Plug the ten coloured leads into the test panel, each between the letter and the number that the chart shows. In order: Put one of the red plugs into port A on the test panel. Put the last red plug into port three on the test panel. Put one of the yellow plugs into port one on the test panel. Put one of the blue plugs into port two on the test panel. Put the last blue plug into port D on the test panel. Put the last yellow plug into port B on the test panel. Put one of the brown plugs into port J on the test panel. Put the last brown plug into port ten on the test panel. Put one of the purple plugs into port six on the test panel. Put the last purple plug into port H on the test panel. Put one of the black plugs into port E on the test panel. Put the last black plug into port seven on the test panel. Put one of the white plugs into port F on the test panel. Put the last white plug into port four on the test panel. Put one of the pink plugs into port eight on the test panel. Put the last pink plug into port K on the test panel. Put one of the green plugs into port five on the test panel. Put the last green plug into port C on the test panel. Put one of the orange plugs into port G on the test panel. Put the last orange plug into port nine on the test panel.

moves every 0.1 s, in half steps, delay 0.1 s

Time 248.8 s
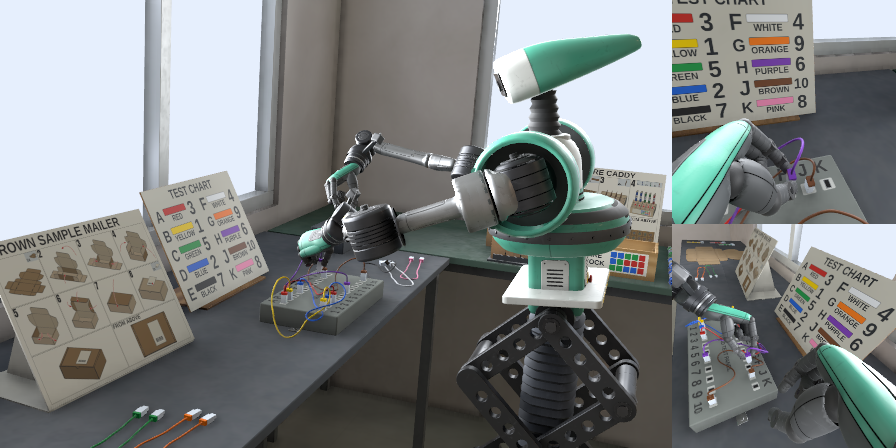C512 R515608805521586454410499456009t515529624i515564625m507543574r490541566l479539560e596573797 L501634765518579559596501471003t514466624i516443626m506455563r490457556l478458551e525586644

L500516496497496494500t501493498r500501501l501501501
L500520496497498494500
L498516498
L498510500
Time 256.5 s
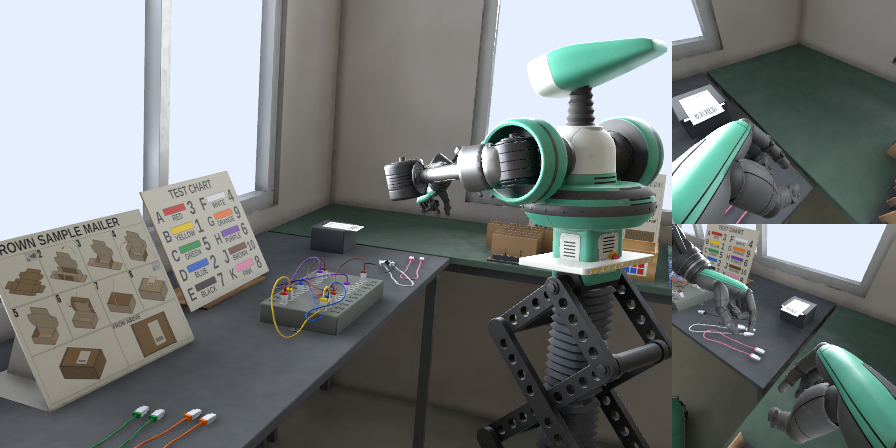C512 R626608902495586449400498507009t515529624i515564625m507543574r490541566l479539560e692573855 L590618872548579538569493428009t515470624i515436625m507457574r490460566l479460559e549578756

hold
hold
R509482493502506498500 L492502487493496507500
R514456482506514497500 L478504469486490514500
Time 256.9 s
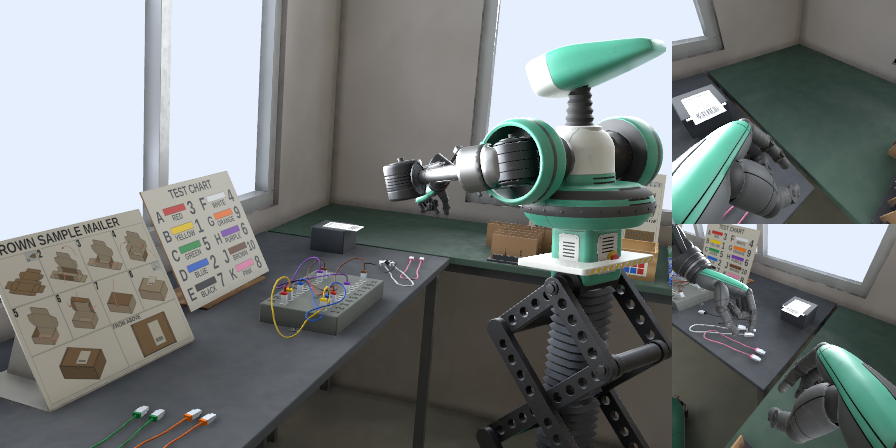C512 R626608902495586450400499507009t515529624i515564625m507543574r490541566l479539560e692573854 L590618871548579538569493428009t515470624i515436625m507457574r490460566l479460559e549578756

R527426465511524495500 L461508445477482525500
R534408452513534494500 L452516430468476534500
R544394441517542492500 L442522416461472539500e492468501
R549386433519548490500 L437528409454470543500e497466508
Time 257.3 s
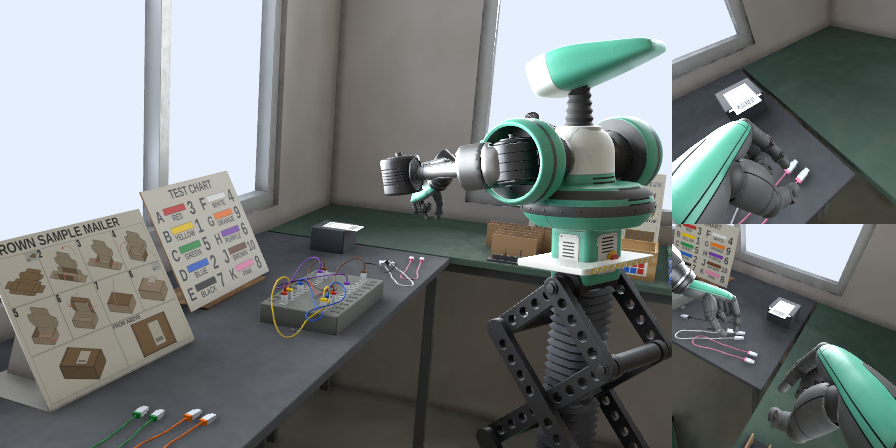C512 R631592895490591459403502526009t515529624i515564625m507543574r490541566l479539560e711572852 L581621859527592527579495439009t515470624i515436625m507457574r490460566l479460559e546575754

R552396426522554489500 L431530407448468542500e504472515
R550416422524560489500 L429532407445468539500e510482519
R546438425522558489500 L427534406441468535500e514490520
R540454434519552490500 L425534408440468531500e516496520
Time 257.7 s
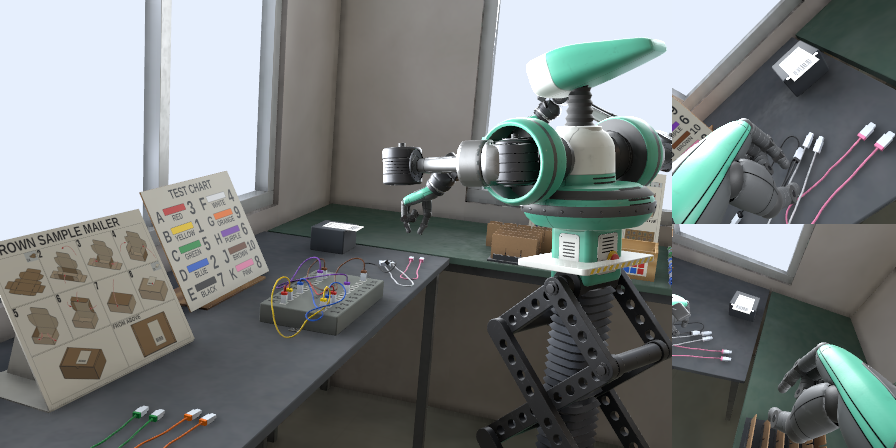C512 R641575883485596477418501557009t515529624i515564625m507543574r490541566l479539560e735560840 L567627842501600501590500456009t515470624i515436625m507457574r490460566l479460559e546569756

R530468451515540492500 L425536408436468526500e517488524
R520480466511528495500 L425538408435468524500e520474531
R510490483504516497500 L423538410435468520500e524470533
L422536412436468516500e525494527
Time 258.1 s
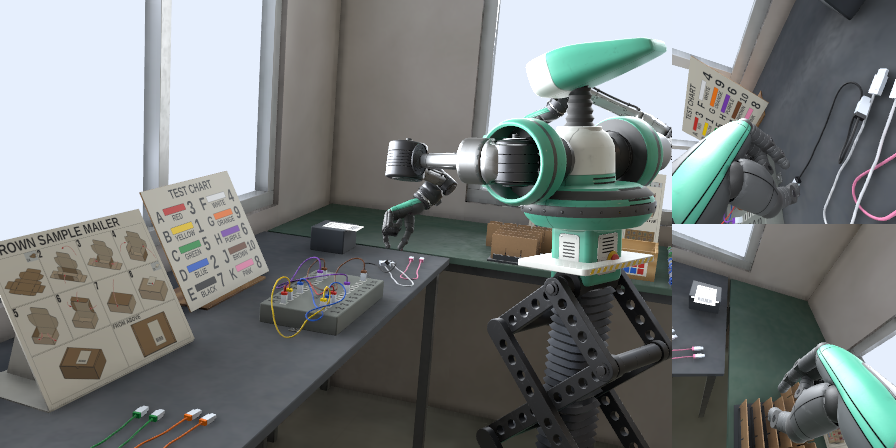C512 R648568873486599494440496580009t515529624i515564625m507543574r490541566l479539560e745552831 L550635818486587452598504479009t515470624i515436625m507457574r490460566l479460559e549567760

L431536421442472511500e524524519
R500500500500498500500 L446540435453478506500e522538515
R500498500 L467542460471486504500e523534513
L486544482
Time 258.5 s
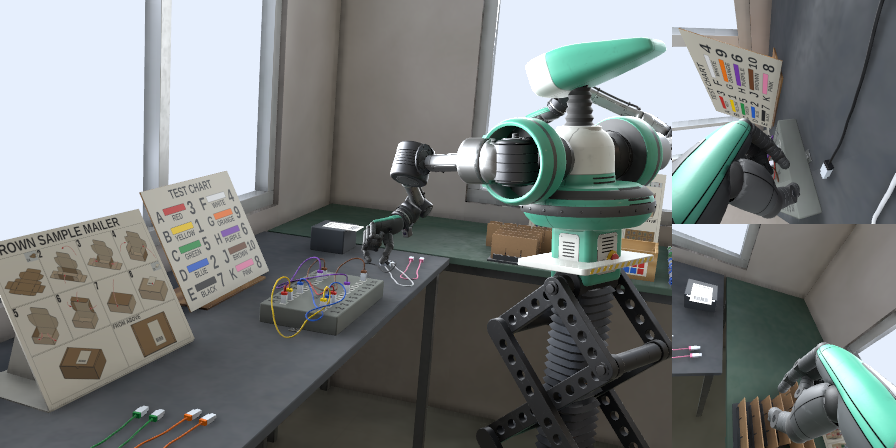C512 R648567873486599494441496580009t515529624i515564625m507543574r490541566l479539560e745552831 L537642802493563422600506495009t515470624i515436625m507457574r490460566l479460559e553569764

L498530498
L500512500
hold
hold
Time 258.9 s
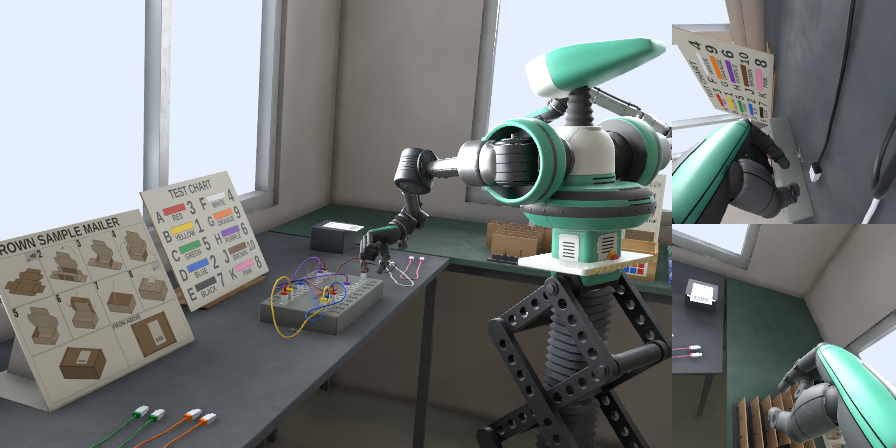C512 R648567873486599494441497580009t515529624i515564625m507543574r490541566l479539560e745552831 L537647801493561421600506496009t515470624i515436625m507457574r490460566l479460559e556573766

hold
L500500500
hold
R500500498
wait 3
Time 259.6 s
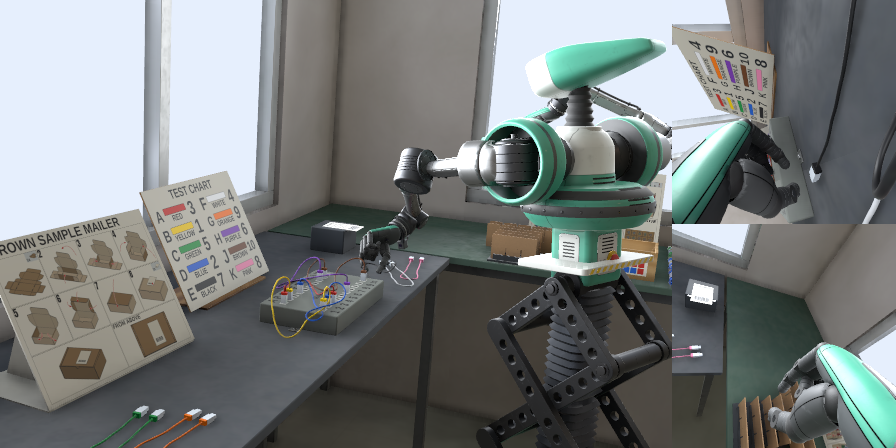C512 R648567873486599494441496580009t515529624i515564625m507543574r490541566l479539560e745552831 L537647801493561421600506496009t515470624i515436625m507457574r490460566l479460559e556573766

L498514498
L497528494498498500500
L497536494
L496532498
L498528500
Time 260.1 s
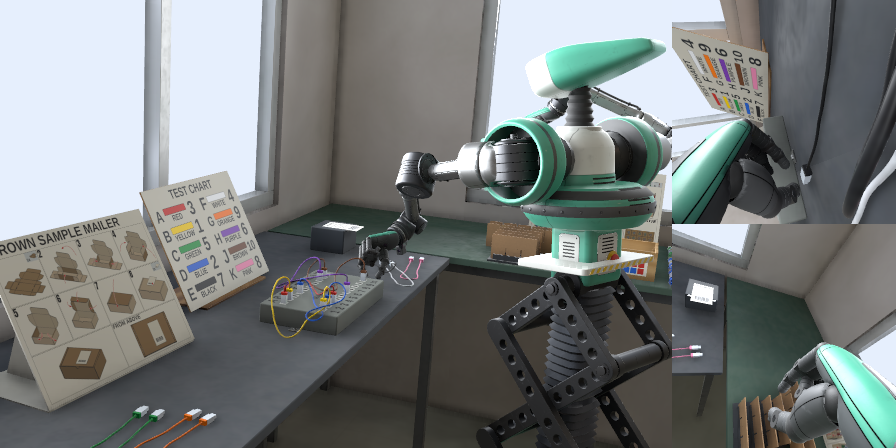C512 R648567872486599494441497580009t515529624i515564625m507543574r490541566l479539560e745552831 L536652800494560420600506497009t515470624i515436625m507457574r490460566l479460559e558577766

L498524498
L500516498
Lt502501500
R500500500
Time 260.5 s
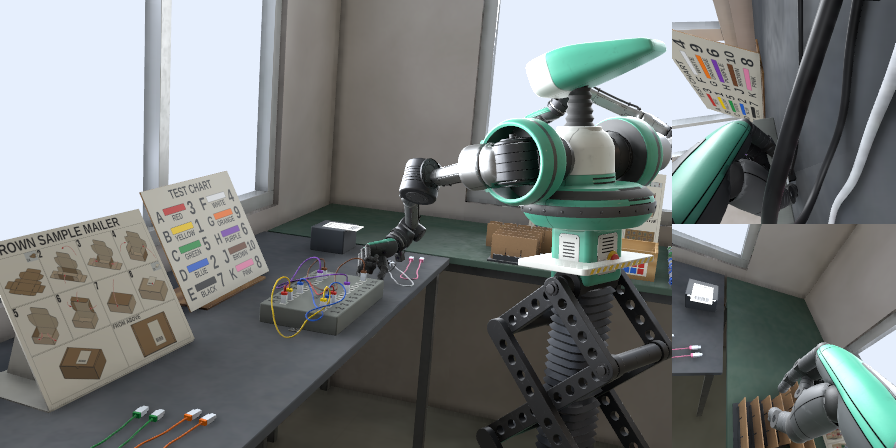C512 R648567872486599494441496580009t515529624i515564625m507543574r490541566l479539560e745552831 L536656800494560420600506497008t512469624i515436625m507457574r490460566l479460559e560580767

Lt504502501i500501500
Lt504498501i500503500
L500504498t504496501i501505500
Lt503495500i501506500
L500504498t503493500i501507500
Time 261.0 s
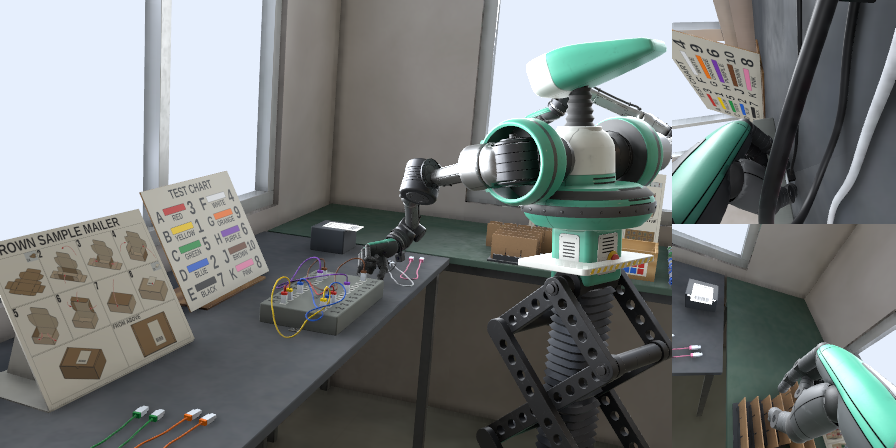C512 R648568873486599494441496580009t515529624i515564625m507543574r490541566l479539560e745552831 L536656800493560420600506497007t512469625i515436626m507457574r490460566l479460559e560580767

Lt503493499i501508499
Lt503494500i502509499
Lt502498500i501508499
Lt503493498i502511497r500499499
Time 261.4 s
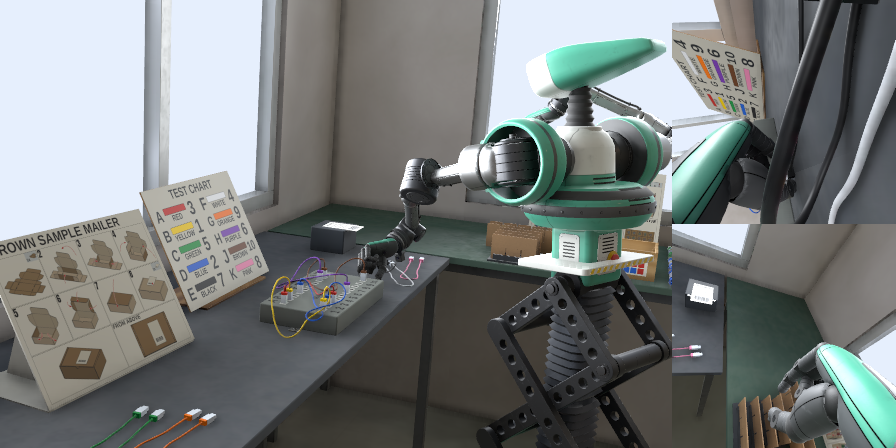C512 R648568872486599494441496580009t515529624i515564625m507543574r490541566l479539560e745552831 L536656800493560420600507497002t513464625i515438627m507457574r490460566l479460559e560580767

Lt504488495i503516494m500500497r500500497l500500497
Lt504484494i504519492
Lt503485495i503519493m500500497r500500497l501500497
Lm500500497r500500497l501499498
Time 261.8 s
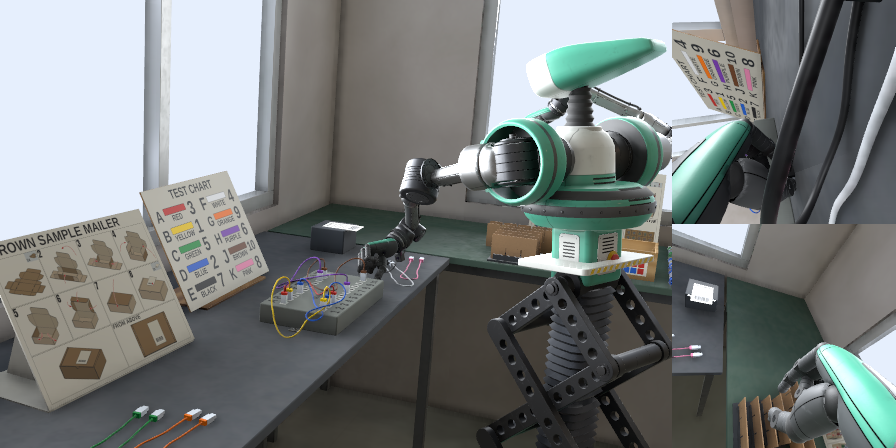C512 R648568872486599494441496580009t515529624i515564625m507543574r490541566l479539560e745552831 L536656800493560420600507497000t513463624i515440627m507457572r490460564l479460558e560580767

Lm500500497r500500497l501499498
Lm500500497r500500497l500500498
R496500498 L502502498m500500497r500500497l500500498
R488504486498496500500 L502486498
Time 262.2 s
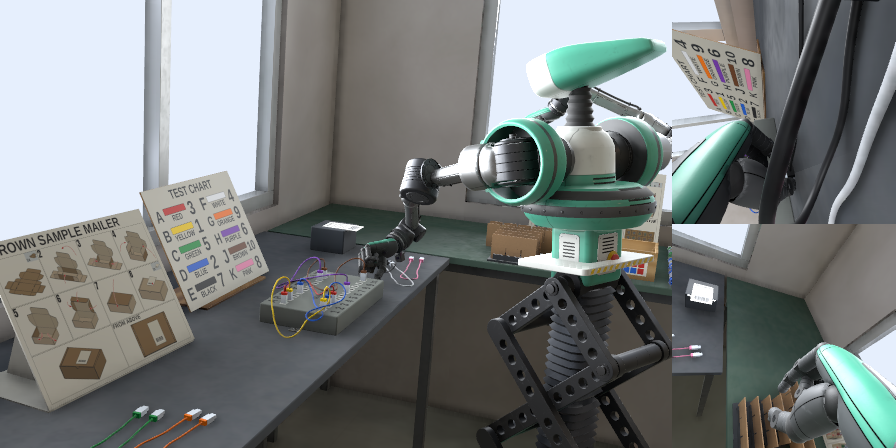C512 R648568872486599494441496580009t515529624i515564625m507543574r490541566l479539560e745552831 L536656800493560420600507497000t513462624i515440626m507457569r490460561l479460555e560580767

R473510470496492501500 L500464496502500498500m500500497r500499498l500499498
R456522446494486503500 L495436491506500499500t503487496i503516495m500500497r500499498l500499498e456446478
R440532428493482505500 L486418480514502498500t502489496i502515495e436424460
R434538417491478505500 L472412462527506497500t502487496i503516495m500499498r500499499l500499499e418400429
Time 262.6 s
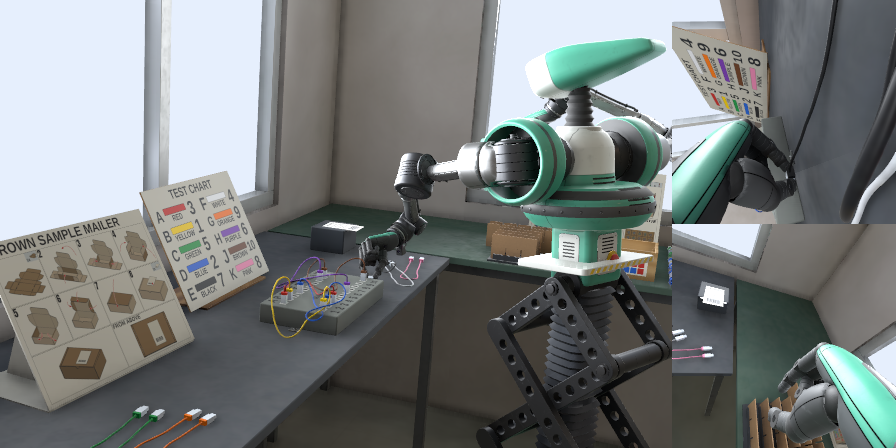C512 R643570867486599491436498577009t515529624i515564625m507543574r490541566l479539560e744553832 L536650799493562421600506496000t513463624i516441626m507457565r490459558l478459552e555574764

R434540417491478505500 L461414443539508497500t502485495i503517494e409396392
R430540415489478505500 L453420428549510496500t503483495i503517494m500499499r500499499e411408354
R425542408489476505500 L444424416557510493500r499499499e423424309
R421546404489474505500 L443440410562512490500t503484495r499499499e446462284
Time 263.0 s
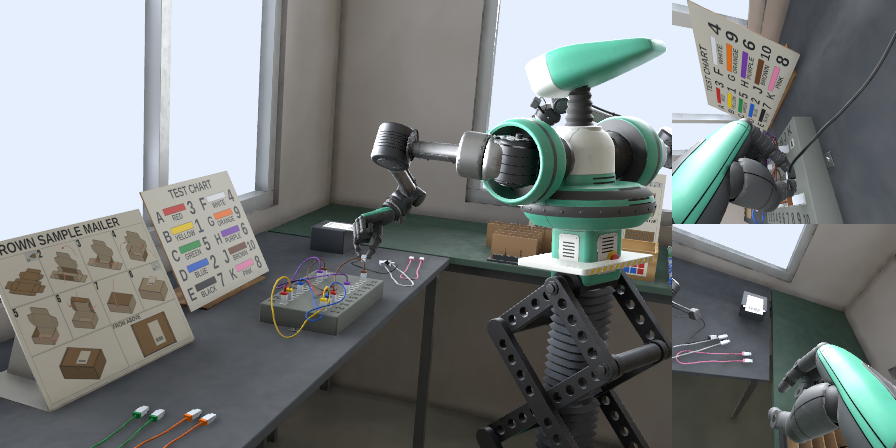C512 R632577852485598484427500568009t515529624i515564625m507543574r490541566l479539560e737558839 L530635792490576436600506493000t513464624i516442626m507456563r490459557l478458551e538555744

R423546406489474505500 L442460412562512490500r499498499
R423546408489474507500e423550539 L444480414562512488500
R423544410489472507500e417548532 L440490416562512488500
R423544408489470507500 L440498414562512486500
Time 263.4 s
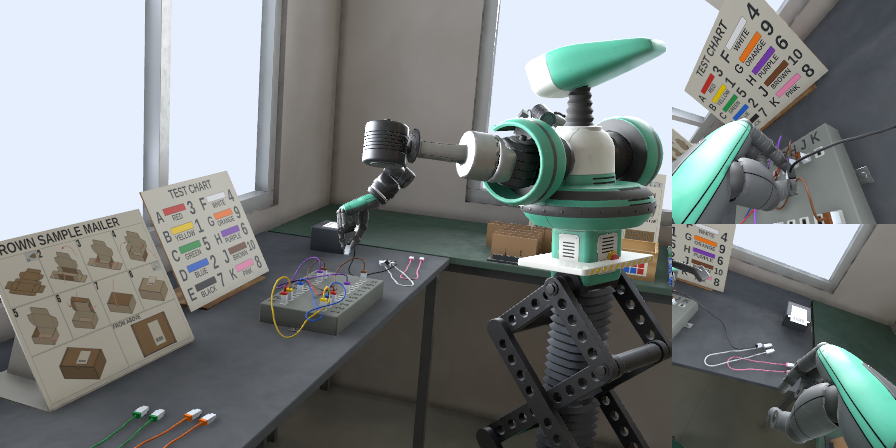C512 R614587829486595472414502552009t515529624i515564625m507543574r490541566l479539560e722569848 L516625774493598480599504485000t513464625i516442626m507455563r489457556l478458551e533552698

R421546404487470506500 L438504412563512484500
R419548403487470508500 L437512409563512482500
R421546408487470508500 L436516411561512481500e616550392
R424544412487472506500 L438518418559512481500
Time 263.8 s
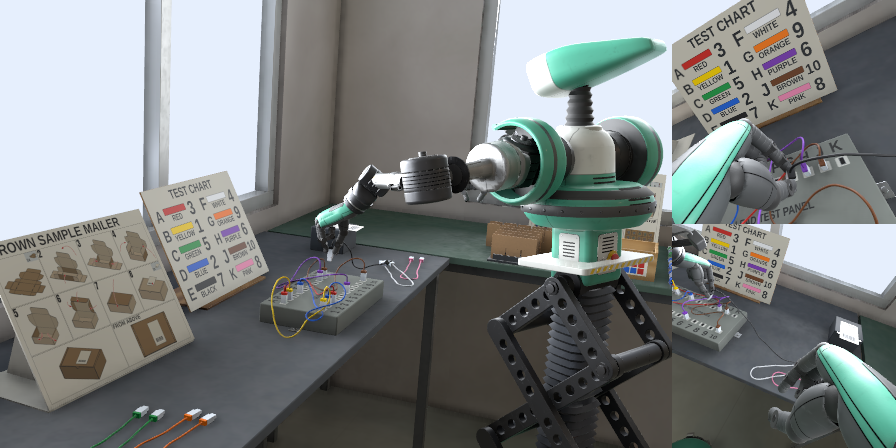C512 R599596809489592462405502532009t515529624i515564625m507543574r490541566l479539560e703580851 L505625758504597523597501478000t513464625i516442626m507455563r489457556l478458551e553564661

R435538425489476507500 L446522433550510486500
R443532437491480505500e437528486 L454526446540506489500
R454528450493484505500 L468532462527504491500
R463522459495486505500 L483536478515502496500
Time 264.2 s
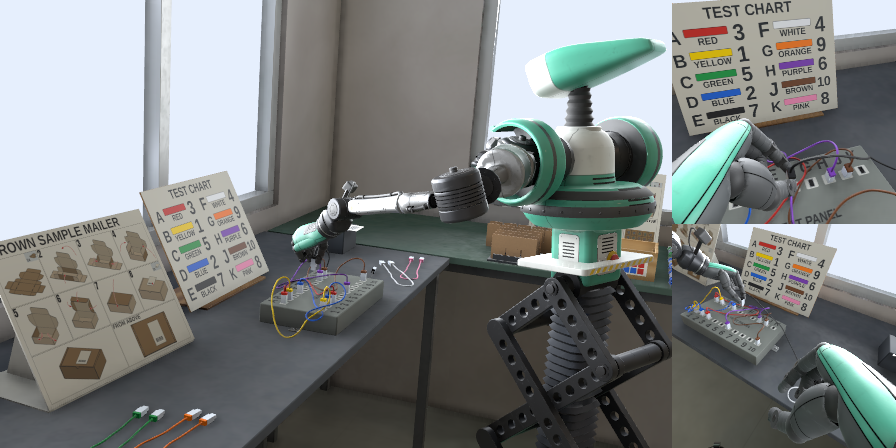C512 R585604792494588453401500514009t515529624i515564625m507543574r490541566l479539560e686589849 L495629745516583554596500470000t513464625i516442626m507455563r489457556l478458551e566567651

R477516473496492503500 L495534493
R489506489498496502500
L500506500t503488496i502512496
Lt503492497i501509497
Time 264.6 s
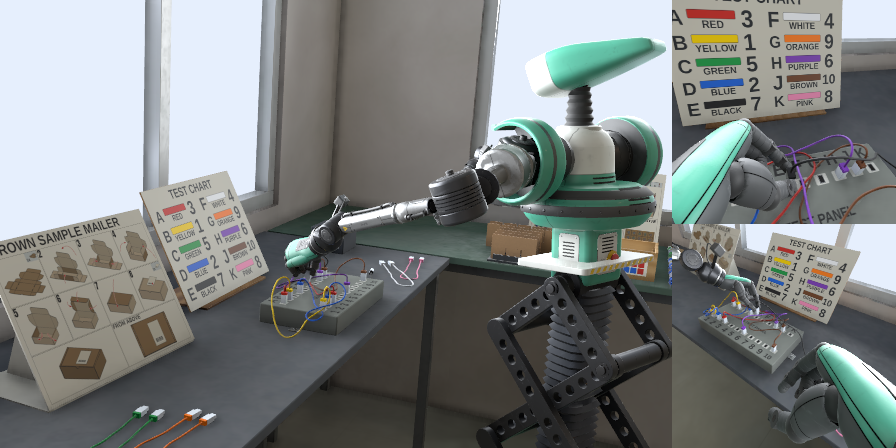C512 R580607785496586450400499507009t515529624i515564625m507543574r490541566l479539560e679592847 L493635743518579559595500470000t513464625i516442626m507455563r489457556l478458551e565568652

L500500500500498500500m500500501r500501501
Lr500501502l501501501
Lt502490497m500500502
hold
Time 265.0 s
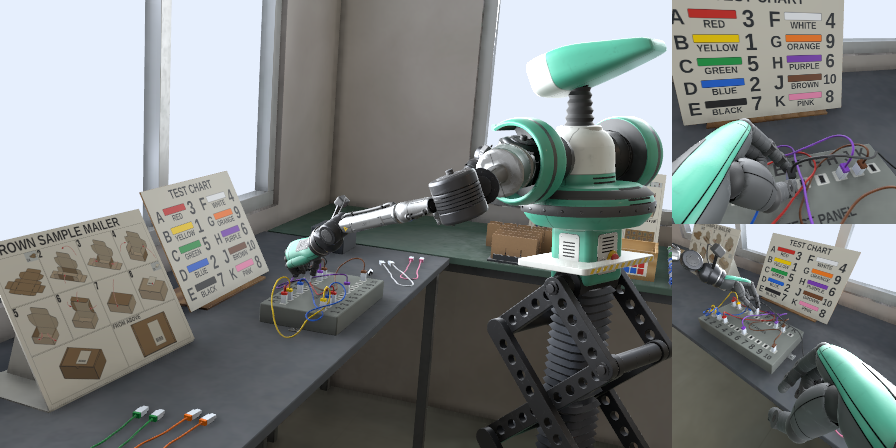C512 R580607785495587450400499507009t515529624i515564625m507543574r490541566l479539560e679592847 L493635742518579559596500471001t514465624i516442626m507455563r490457556l478458551e565568652

hold
hold
L502498500
hold
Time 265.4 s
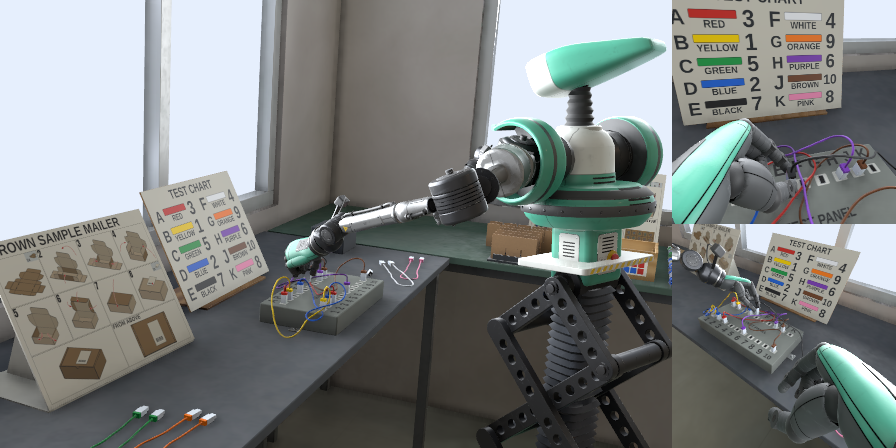C512 R580607786495586450400499507009t515529624i515564625m507543574r490541566l479539560e680592847 L493635743518579559596500471001t514465624i516441626m507455565r490458557l479459552e565568652

hold
hold
L495506495
L489512493498500502500
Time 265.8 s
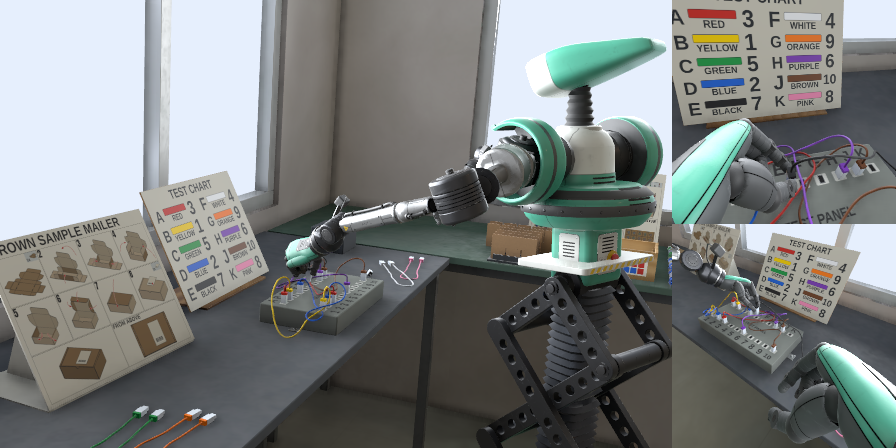C512 R580607786495587450400499507009t515529624i515564625m507543574r490541566l479539560e680592847 L493635743518579559596500471001t514465624i516441626m507455565r490458557l479459552e565568652

L491516493
L495516495
L498510498t500490497l500500501
hold
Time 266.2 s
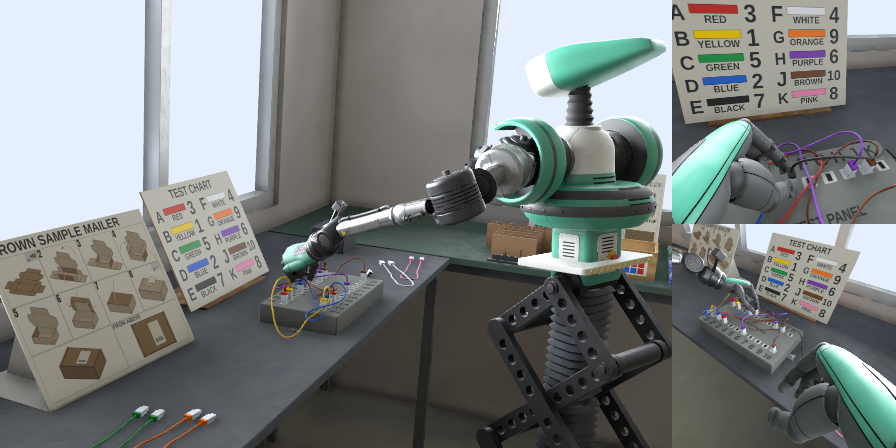C512 R580607786495587450400499507009t515529624i515564625m507543574r490541566l479539560e680592847 L491638741517580558596501470001t514465624i516441626m507455565r490458557l479459552e564568653

hold
hold
L500502498498494498500
L500506498498492498500
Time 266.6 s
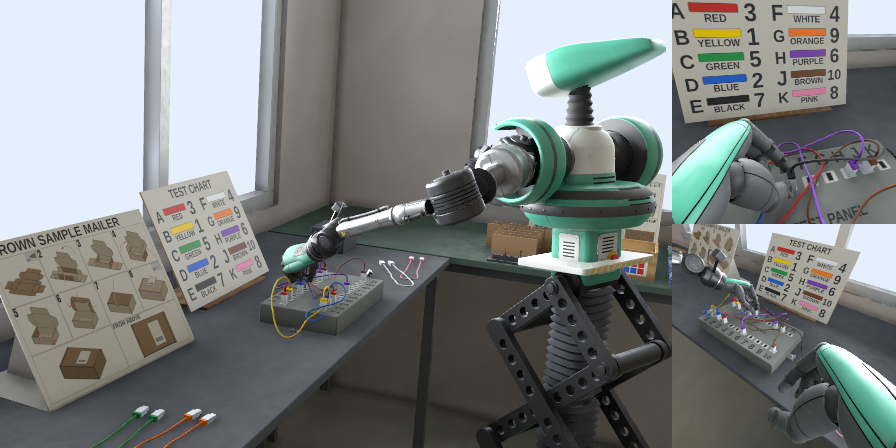C512 R580607786495587450400499507009t515529624i515564625m507543574r490541566l479539560e680592847 L491638741517580558596501471001t512464624i516441626m507455565r490458558l478459553e564568653

L500510500498494498500t503491498
L500510502
L500510500
L500512498
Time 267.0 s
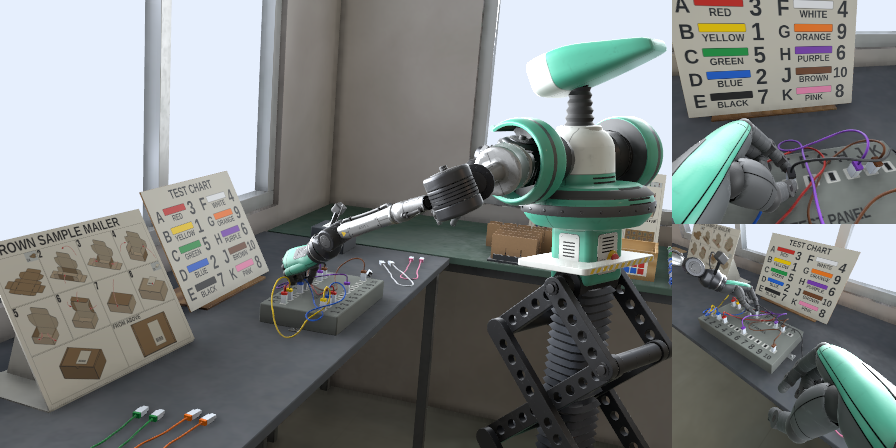C512 R580607786495587450400499507009t515529624i515564625m507543574r490541566l479539560e680592847 L491640741516580558597499474001t514465625i516442626m507455565r490458558l478459553e562566653

L500512500t501489497i502510497l501500500
L500510500t501487496i502511497m500500499r500500499l500500499
Lt500485495i502512496
Lt500485495i502514495m500500498r500499498
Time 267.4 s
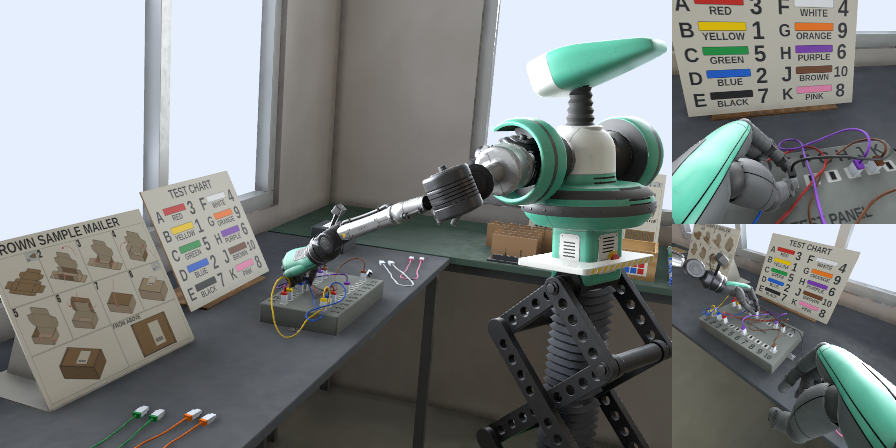C512 R580607786495587450400499507009t515529624i515564625m507543574r490541566l479539560e680592847 L491640741516580558597500474001t515464625i516441626m507455564r490458557l478459552e562567654

Lt500484495i502516494l500499499
Lt501477491i503523490
Lt503468485i505531484l501500500
L502508500i504532484
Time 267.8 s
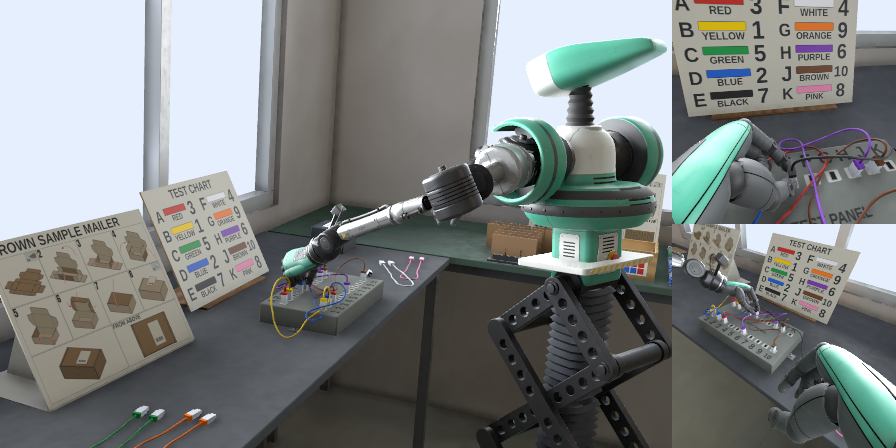C512 R580607786495587450400499507009t515529624i515564625m507543574r490541566l479539560e680592847 L491641741516580558597499474000t514464624i520442626m507455563r490457556l478458551e562567654

L502510500t503467484l501500500
L504514500t504468485
L504520499
L502522498
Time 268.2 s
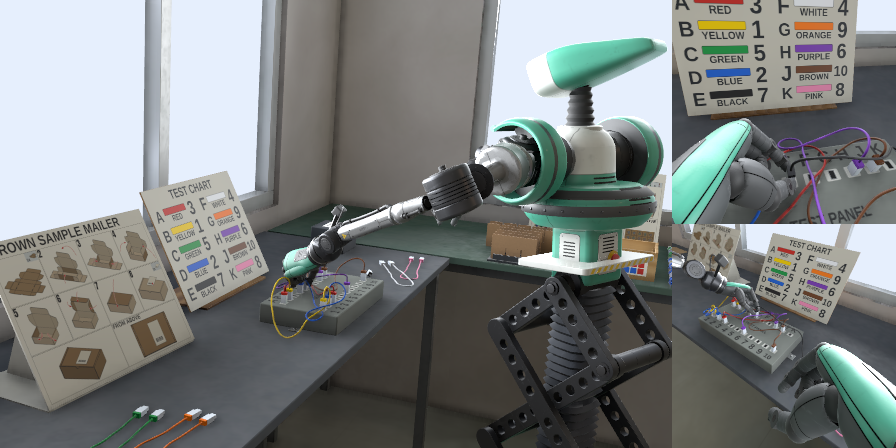C512 R580607786495587450400498507009t515529624i515564625m507543574r490541566l479539560e680592847 L491641741516580559597500475000t513463624i517442626m507455563r490457556l478458551e562566654

L502526498
L502528500
L502524500t505469486i505533483
L502526500
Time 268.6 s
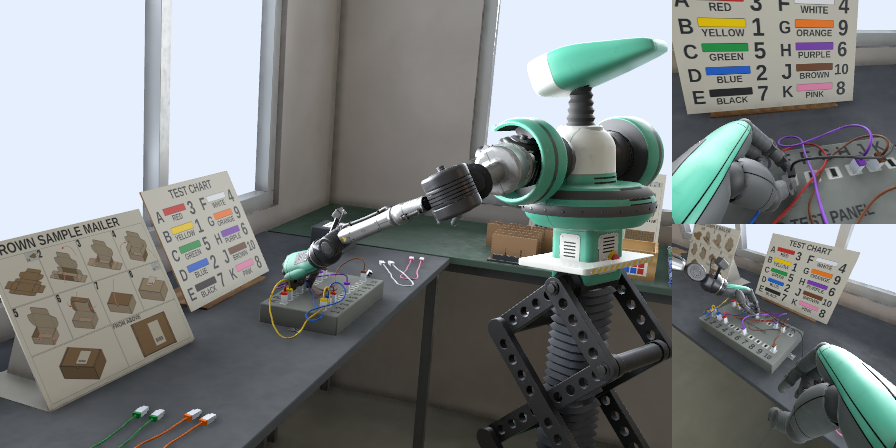C512 R581607785495587450400498507009t515529624i515564625m507543574r490541566l479539560e679592847 L491642741515579559597500475000t514463624i517442626m507455562r490457556l478458551e561567654

L502526500
hold
hold
L502510500i505532483
L502498502t503475489i503526487m499500503r500501501l501501501
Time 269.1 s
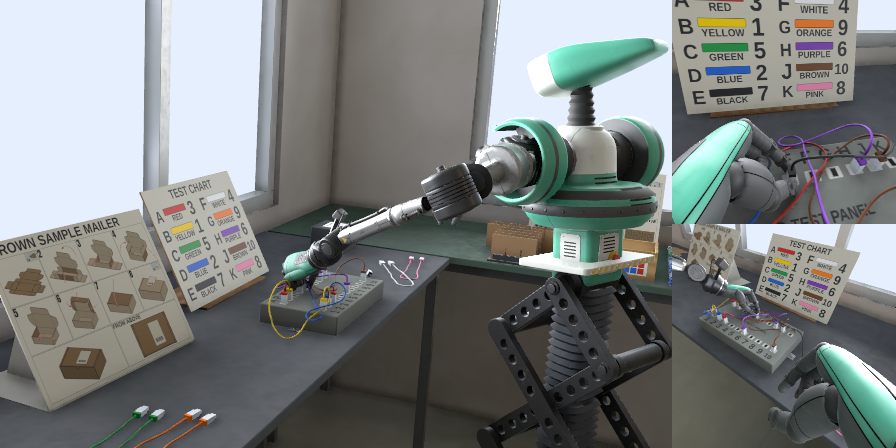C512 R581607785495587450400498507009t515529624i515564625m507543574r490541566l479539560e680592847 L491643741515580559597501475000t515463624i517442626m507455562r490457556l478458551e561567654

L502498502t502491496i501511495m499501507r500502504l501502504
Lt502504500i499497499r500501506l500501505
Lt501507500i498494499m500500510r500502508l501502507
L502496500t502507501i498494500m500500510l500501504
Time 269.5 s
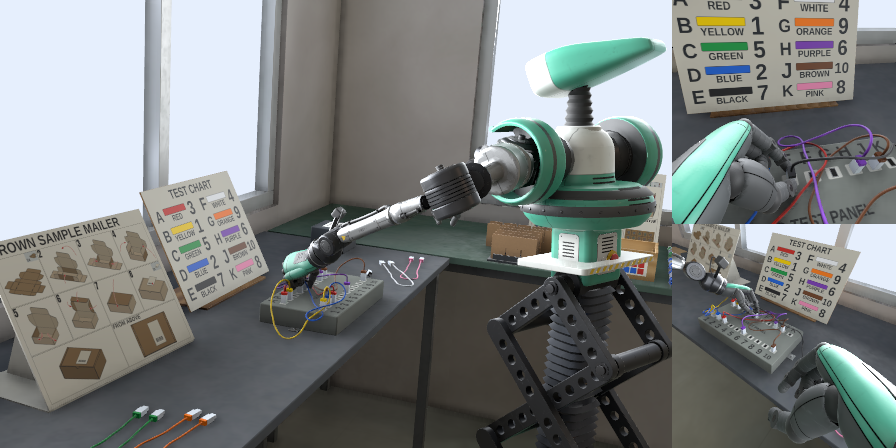C512 R580607786495587450400499507009t515529624i515564625m507543574r490541566l479539560e679592847 L491642741516580558597499475001t514465624i517441626m506457566r490459560l479460555e561566654

L499480496i498495500m500499509l500501503e513508492
L497460494500502500500t500501500i499498500m500498507r500500502l500500501
L502434500496514503500i500501500m500498505
L510420513489528509500m500499500
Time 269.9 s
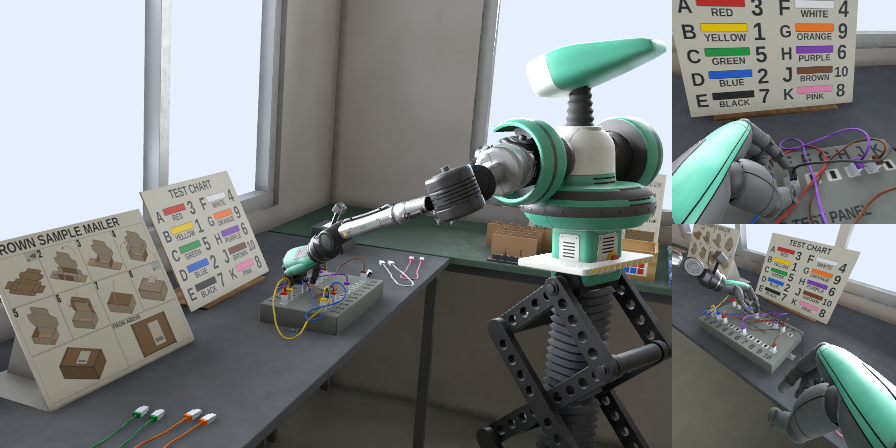C512 R580607786495587450400499507009t515529624i515564625m507543574r490541566l479539560e679592847 L491639740516580558597499475011t516471625i515435625m506457575r490460565l478461559e564567652

L522432535484544514500i500501500m500500498
L531456556479556520500
L534474571477562521500m500501498
L535480573475564523500
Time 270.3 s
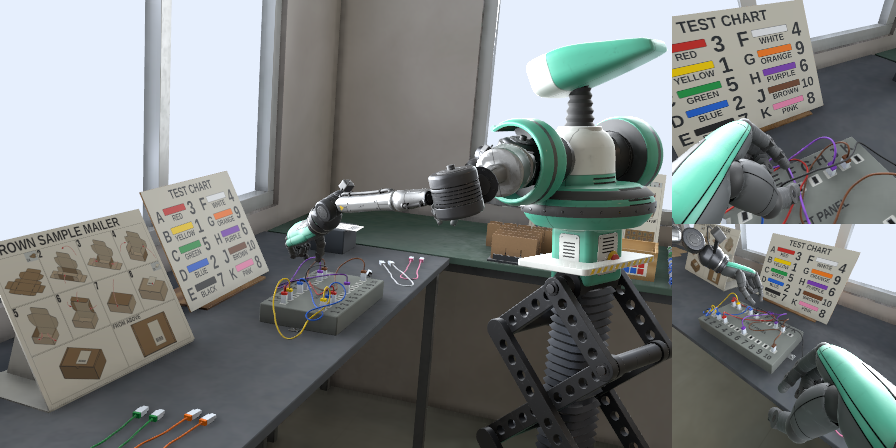C512 R580607786495587450400499507009t515529624i515564625m507543574r490541566l479539560e679592847 L494626744521586547589503454010t515470624i515436625m507456576r490460566l479461559e563566653

L538484571479564526500
L538486569482562528500
L538488567486562529500
L540490567488562531500
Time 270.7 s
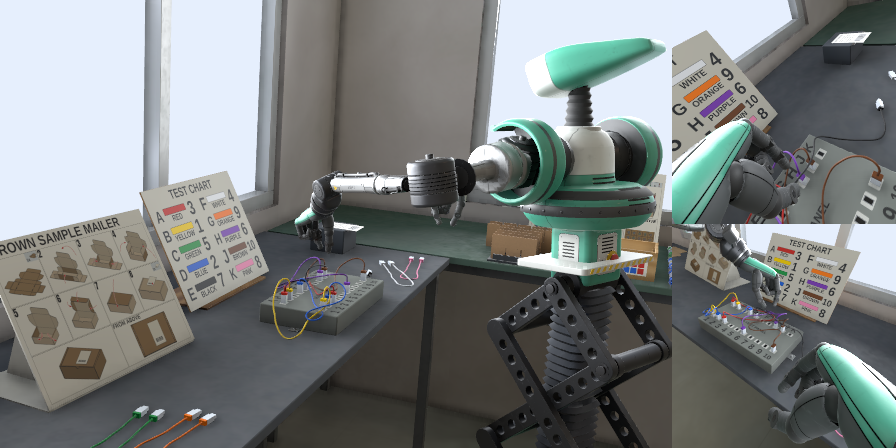C512 R580607786495587450400499507009t515529624i515564625m507543574r490541566l479539560e679592847 L502623760520596519554505416009t515470624i515436625m507456574r490460566l479461559e552562662

L540496567492562531500
L540502567496562532500
L540510565500562532500
L540516563504562533500
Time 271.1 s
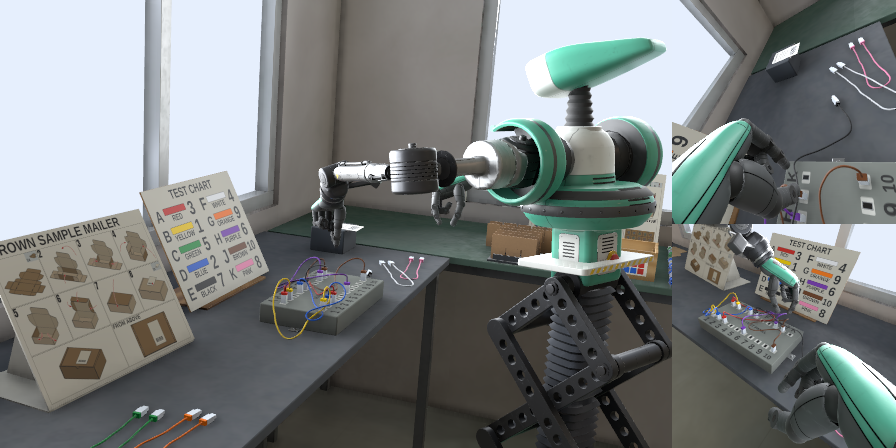C512 R580607786495587450400499507009t515529624i515564625m507543574r490541566l479539560e679592847 L508622772506600507517506402009t515470624i515436625m507456574r490460566l479461559e544559672

L540524563508562531500e472488551
L539530561512564530500e473488555
L537534561514564530500
L537538561519562529500
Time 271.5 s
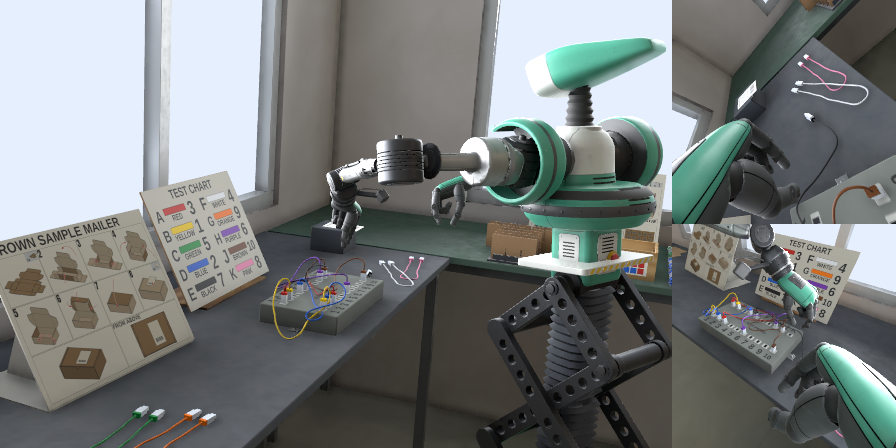C512 R580607786495587450400499507009t515529624i515564625m507543574r490541566l479539560e679592847 L516626786487599511472507404009t515470624i515436625m507456574r490460566l479461559e538557683

L537538561521562525500
L535534559525562523500
L535528559528564522500
L533522559530564520500
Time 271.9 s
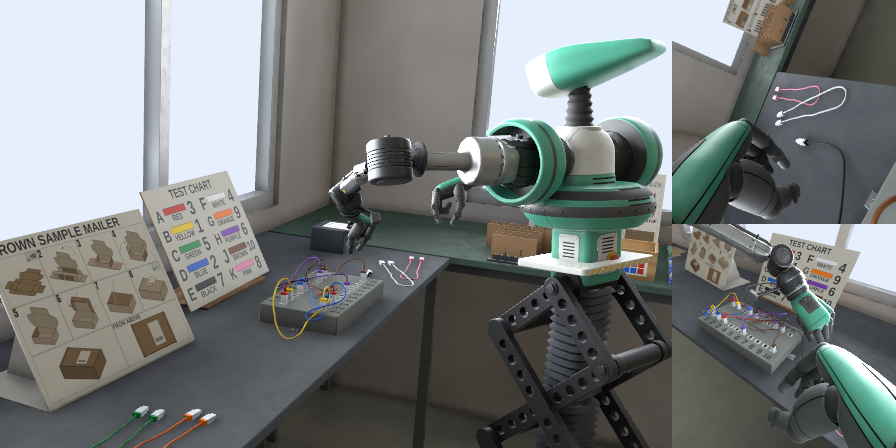C512 R580607786495587450400499507009t515529624i515564625m507543574r490541566l479539560e679592847 L524634801478591534428508431009t515470624i515436625m507456574r490460566l479461559e533559694

L531518560530564516500
L529518558531562514500
L526522552529554512500e505558561
L521528543523544511500e511560554
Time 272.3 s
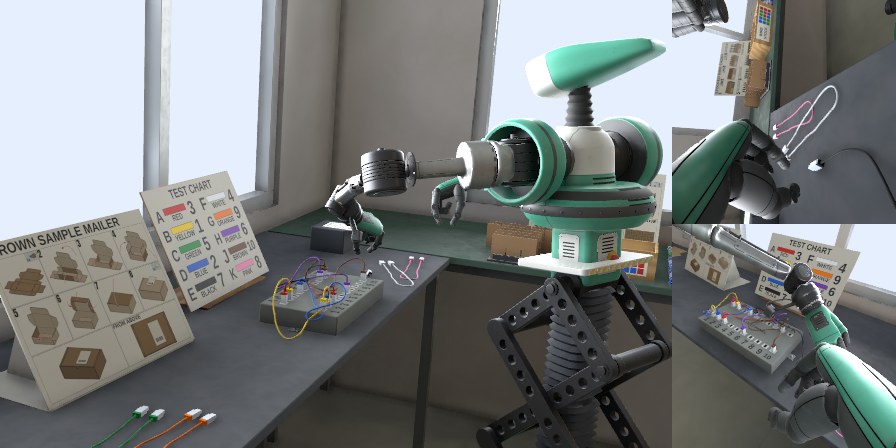C512 R580607786495587450400499507009t515529624i515564625m507543574r490541566l479539560e679592847 L530638812487582556406509466009t515470624i515436625m507456574r490460566l479461559e532568707

L513536526513526508500e513554538
L505536511506512503500e511540522
L500526500
L500510500
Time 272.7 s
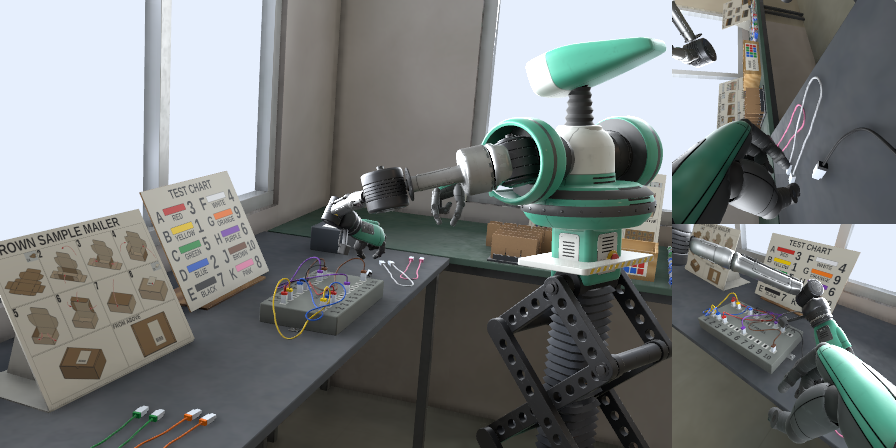C512 R580607786495587450400499507009t515529624i515564625m507543574r490541566l479539560e679592847 L534645820500573569400506493009t515470624i515436625m507456574r490460566l479461559e534579715

hold
hold
L504500500501500508500t500498500i500502500
L506502501504500515500t500496499i500504499r500500499
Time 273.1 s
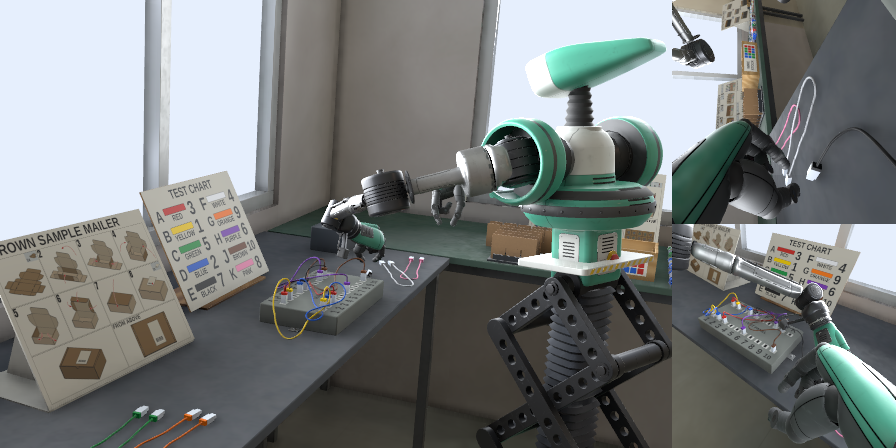C512 R580607786495587450400499507009t515529624i515564625m507543574r490541566l479539560e679592847 L534646820499573569400506493009t515470624i515436625m507456574r490460566l479461559e535580715

L510502501507500523500t500498500i500501500r500500499
L512504501509500525500t500496499i500504499
L510502501507500523500t500501501i500499501r500500501
L508502499504500517500
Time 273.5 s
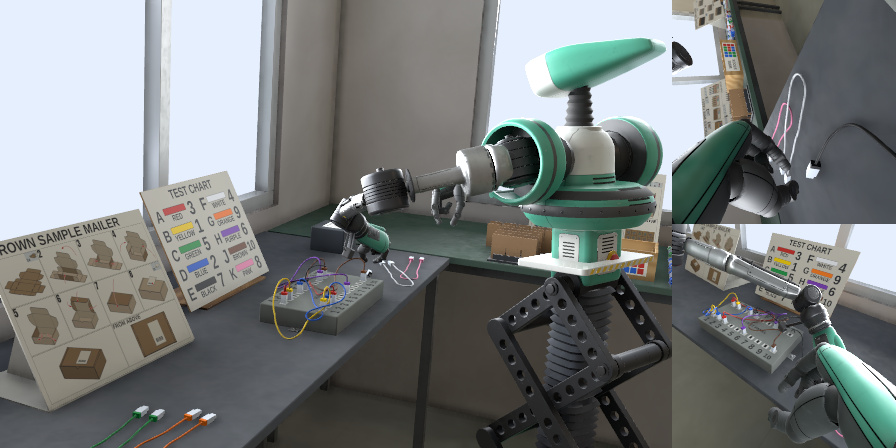C512 R580607786495586450400499507009t515529624i515564625m507543574r490541566l479539560e679592847 L536647821490569572401492493005t515467624i515439625m507457574r490460566l479461559e534578712

L504500500503500508500
hold
L500500500500500500500
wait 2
L502512500
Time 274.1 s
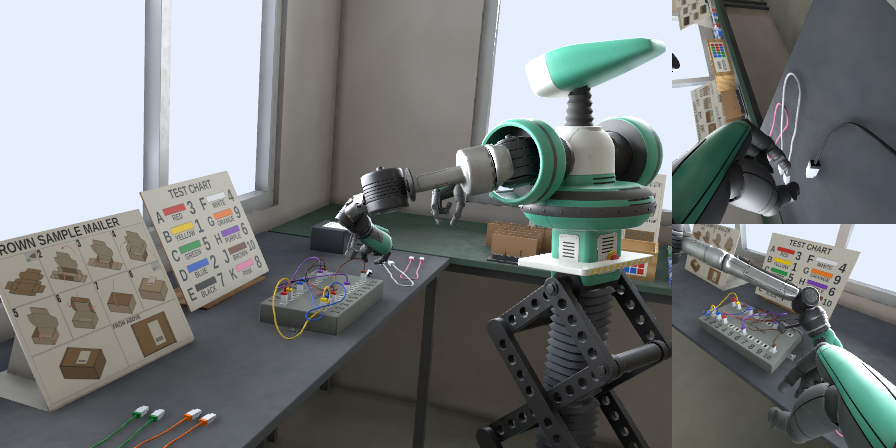C512 R580607786495587450400499507009t515529624i515564625m507543574r490541566l479539560e679592847 L536647821484566573401485493007t515469625i516438626m507457574r490460567l479461559e534578710

L500526500502500500500
L500534500
L498530500
L500528500
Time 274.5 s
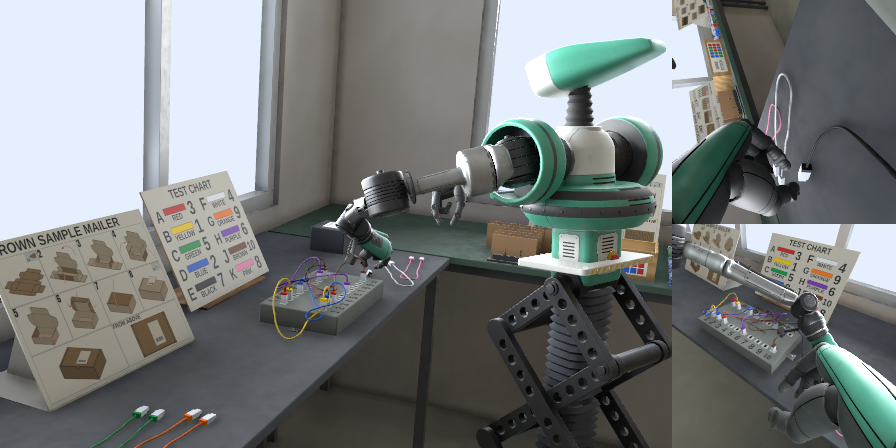C512 R580607786495587450400499507009t515529624i515564625m507543574r490541566l479539560e679592847 L536651821485566574401485493007t515469625i516438626m507457574r490460567l479461559e535580711

L500524500
L500514500
L500506500
hold
